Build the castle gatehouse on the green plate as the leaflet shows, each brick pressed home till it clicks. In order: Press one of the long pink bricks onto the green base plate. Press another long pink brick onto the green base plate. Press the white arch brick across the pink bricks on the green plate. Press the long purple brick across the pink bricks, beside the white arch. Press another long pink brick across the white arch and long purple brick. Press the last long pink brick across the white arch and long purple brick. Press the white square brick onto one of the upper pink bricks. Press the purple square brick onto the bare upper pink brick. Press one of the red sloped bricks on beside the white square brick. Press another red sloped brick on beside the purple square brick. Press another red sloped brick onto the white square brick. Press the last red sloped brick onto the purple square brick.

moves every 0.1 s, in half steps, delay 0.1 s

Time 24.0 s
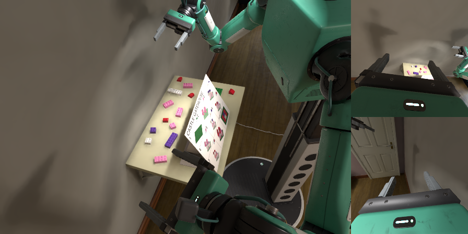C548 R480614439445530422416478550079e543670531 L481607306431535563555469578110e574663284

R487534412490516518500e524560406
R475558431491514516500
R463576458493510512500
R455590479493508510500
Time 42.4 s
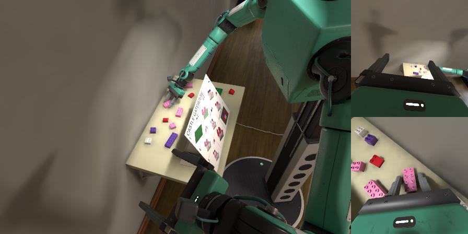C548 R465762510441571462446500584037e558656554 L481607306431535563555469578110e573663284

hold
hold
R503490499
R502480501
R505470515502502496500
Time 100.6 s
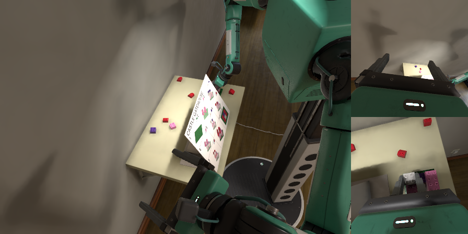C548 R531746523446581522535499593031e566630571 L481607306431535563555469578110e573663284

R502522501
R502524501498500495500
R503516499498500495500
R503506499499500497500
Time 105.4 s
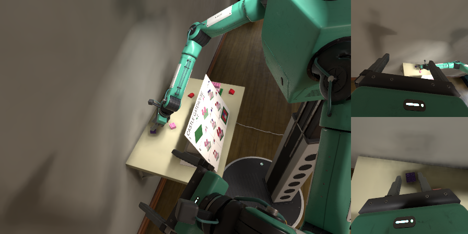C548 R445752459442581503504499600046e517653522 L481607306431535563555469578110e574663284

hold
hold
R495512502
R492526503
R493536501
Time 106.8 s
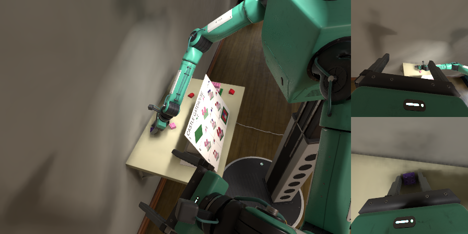C548 R443762459442581503504499600046e518658516 L481607306431535563555469578110e574663284

R503498503500500500500
hold
R501492503
R502482501
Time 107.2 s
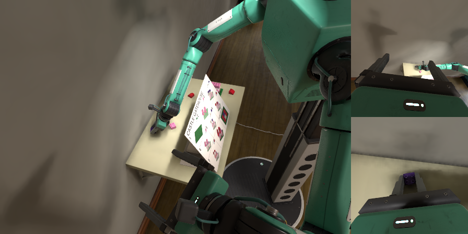C548 R444762459442581503504500600030e518658516 L481607306431535563555469577110e574663284

R503468508499502502500
R507454518499504502500
R514444539497506501500
R523440564497506501500
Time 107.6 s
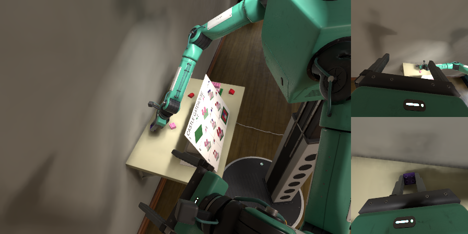C548 R444756461441581503505500600030e518655521 L481607306431535563555469577110e574663284

R530446584497504501500e523454584
R532454594497504503500e530454582
R533460596497504503500
R537466598499504502500
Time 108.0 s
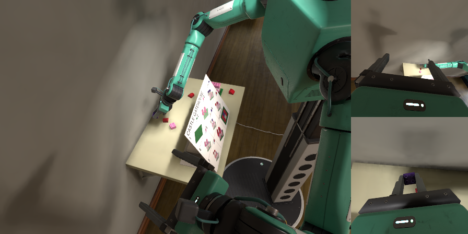C548 R450744479440580504509502600030e525643542 L481607306431535563555469577110e574663284

R541472598499504502500
R546476597499504502500
R551478595497504501500
R554480592497506501500
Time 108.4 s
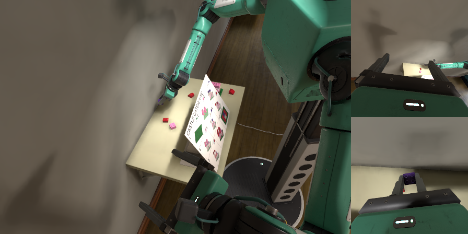C548 R457739497439579505512503599030e534637554 L481607306431535563555469577110e574663284

R562482589500506500500
R568486585500506500500
R575488579500506500500
R583492572500506500500
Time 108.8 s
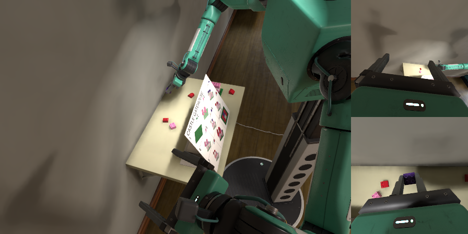C548 R470735516439579507516504599030e548629565 L481607306431535563555469577110e574663284

R591494562500506500500
R596496556502506501500
R600498547503508499500
R602500537501508498500
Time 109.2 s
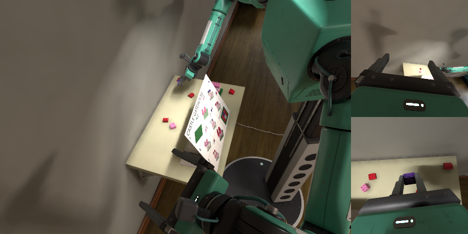C548 R488734529440579509520504598030e561621573 L481607306431535563555469578110e574663284

R606504527501508498500
R607506524503508499500
R608508517503510497500
R610510512502510496500
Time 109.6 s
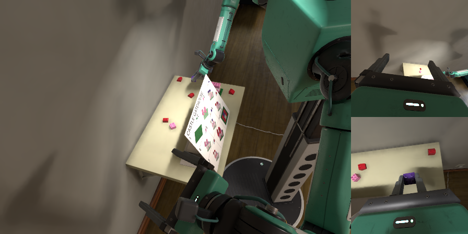C548 R510735536441580514526502597030e570616576 L481607306431535563555469578110e574663284

R606514506502508496500
R595518501501508498500
R579522499501508498500e497516497
R559524499501506498500
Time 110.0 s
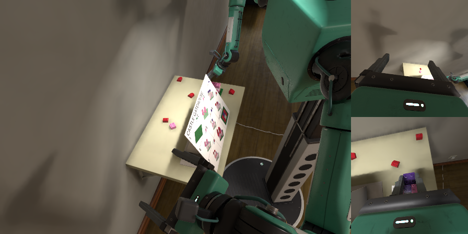C548 R532737538444581519532500595030e573615577 L481607306431535563555469578110e573663284

R536522498501504498500
R520516500
R506508500
hold
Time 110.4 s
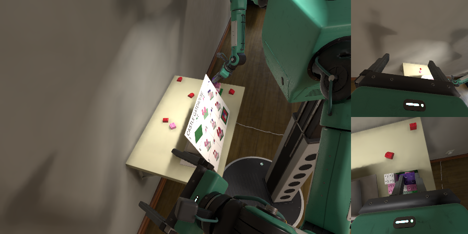C548 R540742537445581521535500594030e572619576 L481607306431535563555469578110e573663284

hold
hold
R492506503502502501500
R484512506
R488512503
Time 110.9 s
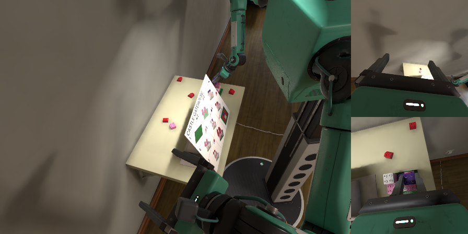C548 R540743538446581521535499594030e572620576 L481607306431535563555469578110e573663284

R496510500
R499506497
hold
R502502501
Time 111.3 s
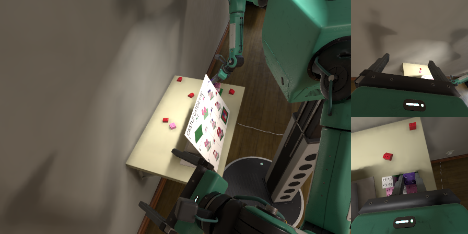C548 R538745538445581522536499593030e571621575 L481607306431535563555469578110e573663284

R502500505
R500500504
R497502501
R498512499499500497500
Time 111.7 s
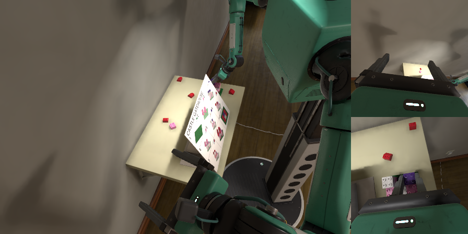C548 R537745539445581522536499593030e571621575 L481607306431535563555469578110e573663284

R501522498
R503522499
R503522499
hold
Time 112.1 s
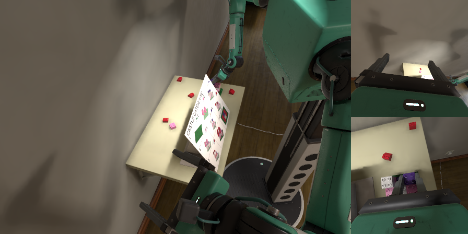C548 R537746539445581522536499593031e571622575 L481607306431535563555469577110e573662284

hold
R503510499
R503500497497500497500
R503498497
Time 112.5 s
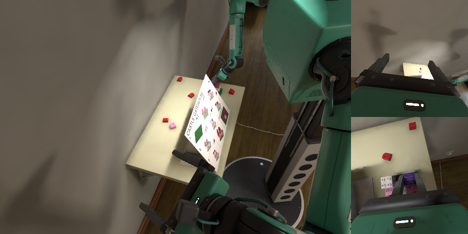C548 R537746539445580522536499593031e571623575 L481608306431535563555469577110e573663284

hold
hold
hold
hold
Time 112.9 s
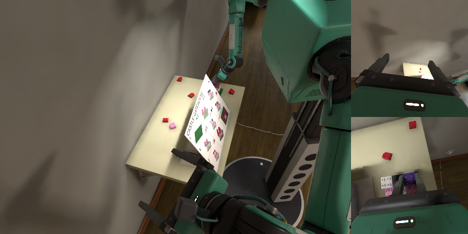C548 R537746538446581522536499593030e571622575 L481607306431535563555469578110e573663284

R502498501
R502498501499500502516
hold
R503498499500500500500
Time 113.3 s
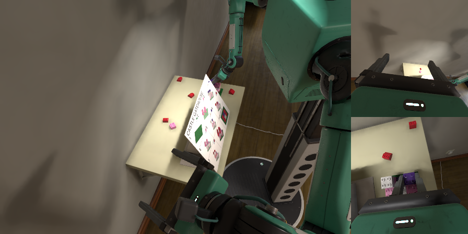C548 R537746538446581522536499593040e571622575 L481607306431535563555469578110e573663284

hold
R502492501
R502478501
R510464498
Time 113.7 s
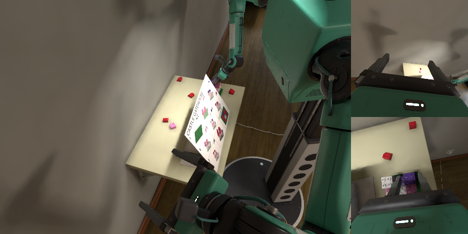C548 R537745538446581522536499593046e571622575 L481607306431535563555469578110e573663284

R526456494501504503500
R553468488502508505500
R582496476502510505500
R598524470501512507500
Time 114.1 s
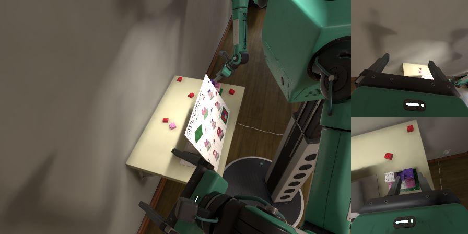C548 R545738536445580524539499592046e574617577 L481607306431535563555469578110e573663284

R599542470501512507500
R588546476504512506500
R571544482503510503500e503572473
R550538489503508503500
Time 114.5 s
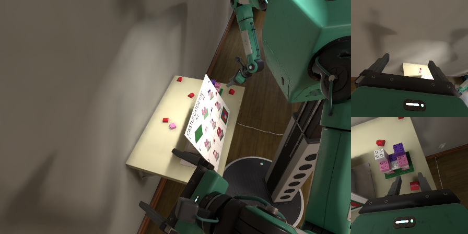C548 R564746531444577530547500588046e575632572 L481607306431535563555469578110e573663284

R530530495501506503500
R515520500501504503500
hold
R502502501
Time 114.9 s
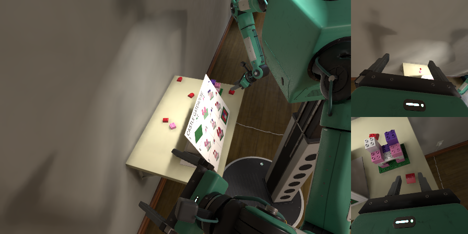C548 R570752530443576533550500587046e576641569 L481607306431535563555469578110e573663284

hold
hold
R497514503
R491528505
R491536505
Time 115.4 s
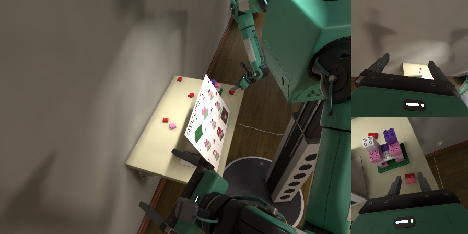C548 R569754530444576533550500586046e576642568 L481607306431535563555469578110e573663284

R497538503
R499532502
R502522501
R502510501
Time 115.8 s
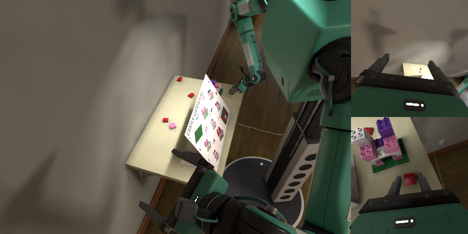C548 R568761531443576533550500586046e576646565 L481607306431535563555469578110e573663284

hold
hold
R502500501500500500473
hold
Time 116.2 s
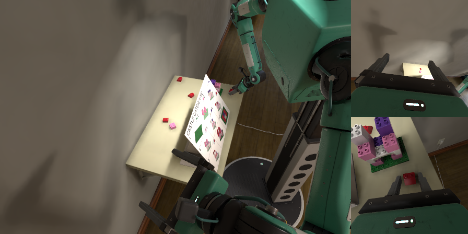C548 R568762531444576533550500586045e576647565 L481607306431535563555469578110e573663284

hold
hold
R503498499
R503490499
R500478500
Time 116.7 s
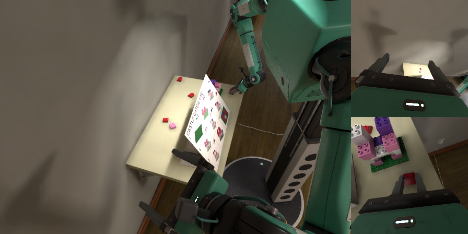C548 R568762531444576533550500586031e576647565 L481607306431535563555469578110e573663284

R491466496500498500500
R479456487500496500500
R462448477500494500500
R446444473499490502500
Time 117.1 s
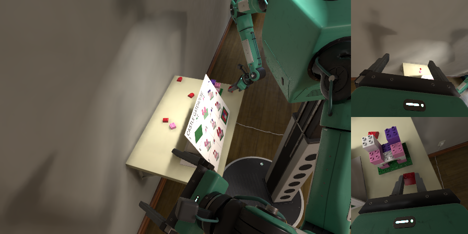C548 R565754529443576532549499587031e575643567 L481607306431535563555469578110e573663284

R437442474499488502500e479460515
R434442476500488500500
R433450478500488500500
R439466479500488500500
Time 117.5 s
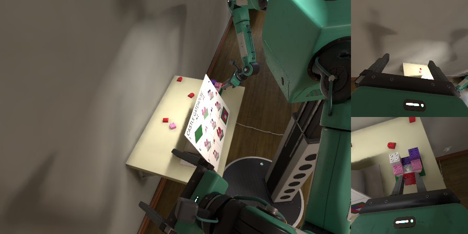C548 R551743524441576527542499591031e572634571 L481607306431535563555469578110e573663284

R455490479499492502500
R469510480499494502500
R486516487
R495510496
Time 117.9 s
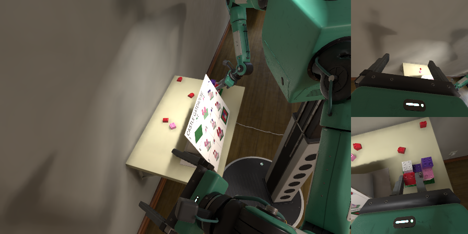C548 R542742519439576524536500593031e569633571 L481607306431535563555469578110e573663284

R502504501
hold
hold
hold
R491506505
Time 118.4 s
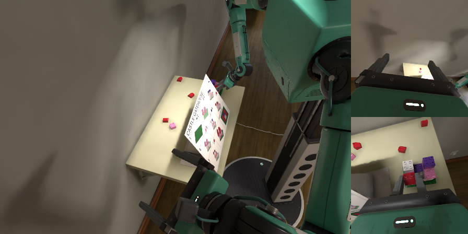C548 R542743519439576524536500593031e569634570 L481607306431535563555469578110e573663284

R483512508
R487514505
R495510502
R499504497
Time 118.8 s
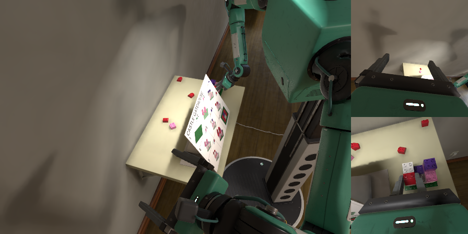C548 R539745520439576524536500593031e568635570 L481607306431535563555469578110e573663284

hold
R502500501
R504500506
R500500504
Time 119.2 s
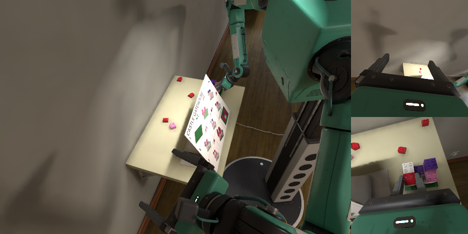C548 R539745520439576524536500593031e568635570 L481607306431535563555469578110e573663284

R497502501
R498512499501500498500
R500520500
R502522501499500497500
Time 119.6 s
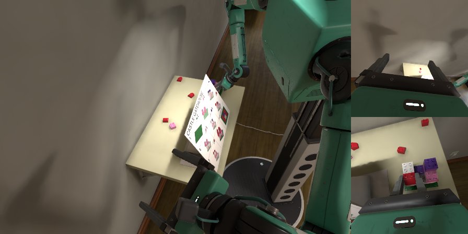C548 R539746521439576524536499593031e568635570 L481607306431535563555469578110e573663284

R502522501
hold
R503520499
R503506499
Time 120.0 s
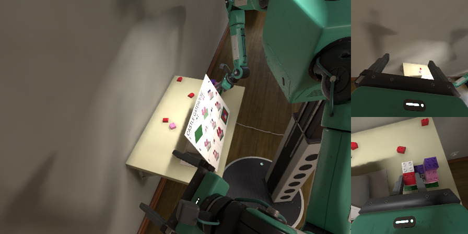C548 R539747521439575524536499593031e568636569 L481608306431535563555469577110e573663284

R503494499498500499500
R503492499
hold
hold
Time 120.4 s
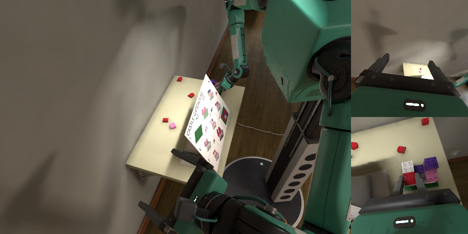C548 R539747520439576524536500593031e568636570 L481607306431535563555469578110e573663284

hold
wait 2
R502500501
R502502501
hold
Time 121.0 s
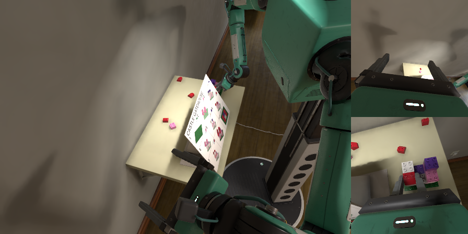C548 R539747520439576524536500593031e568636570 L481607306431535563555469578110e573663284

hold
hold
R503498499500500500515
hold
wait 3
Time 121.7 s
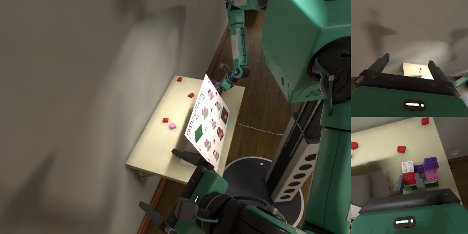C548 R539747520439576524536500593031e568636569 L481607306431535563555469578110e573663284

hold
hold
R502500501
R502494501
R502480501
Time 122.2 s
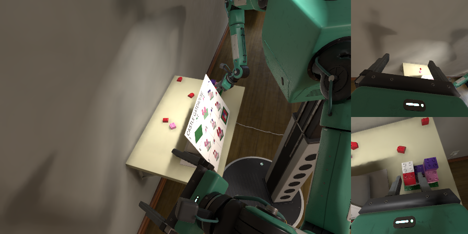C548 R539747520439576524536500593046e568636569 L481607306431535563555469578110e573663284

R496468505
R486460513498498499500
R467464532497498497500
R448476552493500495500
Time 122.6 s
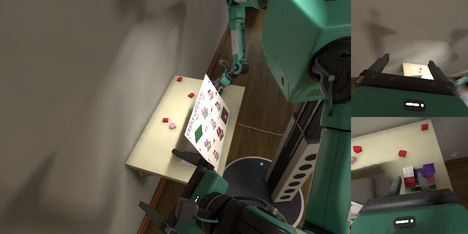C548 R536739523440577522535500593046e569628573 L481607306431535563555469578110e573663284

R433490565493500495500
R431500571493498495500
R431506571494498493500
R433510571494500493500
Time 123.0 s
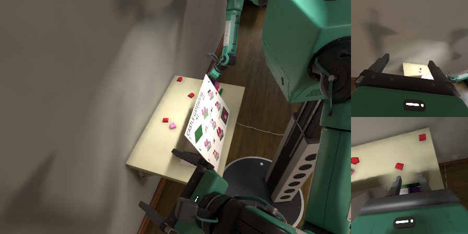C548 R523739536443580519535503594046e570619576 L481607306431535563555469578110e573663284

R431512571494502493500
R433516571497500492500
R431518571499500491500e478502495
R431520566499502491500e469510491
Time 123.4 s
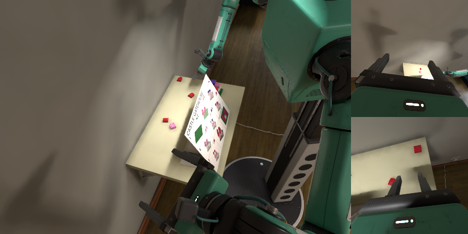C548 R508742551448584517535504593046e569616576 L481607306431535563555469578110e573663284

R430522564499502491500e463514489
R431524560499502491500
R438522554501502492500
R447520543501502492500
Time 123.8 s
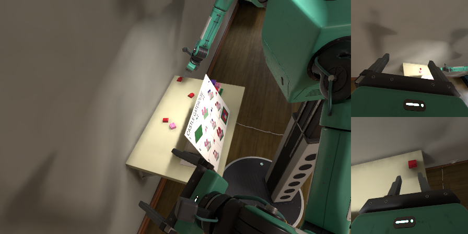C548 R493748564453587517537502593046e562618574 L481607306431535563555469578110e573663284

R463520530500500494500
R478518517500500494500
R492512509
R497504501
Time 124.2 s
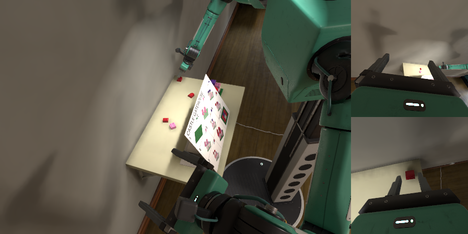C548 R485752570458589517537500593046e555622571 L481607307431535563555469578110e573663284

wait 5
R503498499
hold
hold
hold
R497512501500500500496
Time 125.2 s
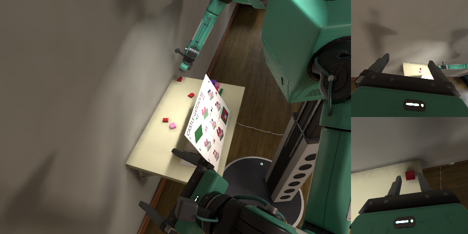C548 R485752570458589517537499593046e554622570 L481607306431535563555469578110e574663284

R495526502
R496536500
R497538501
R500532500
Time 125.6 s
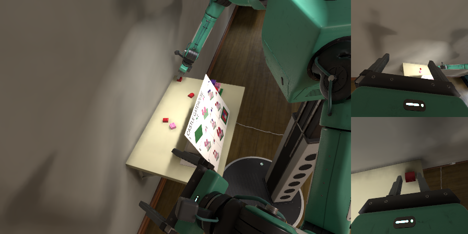C548 R484757571458589517537499593042e551626568 L481607306431535563555469578110e574663284

R502522501
hold
hold
hold
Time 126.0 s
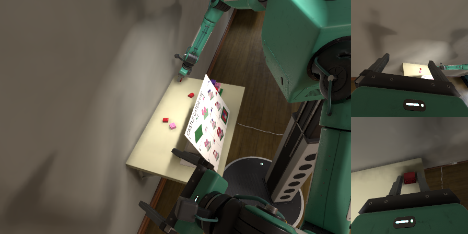C548 R484763571458589517537499593042e550631566 L481607306431535563555469578110e574663284

R503498499500500500478
hold
hold
hold
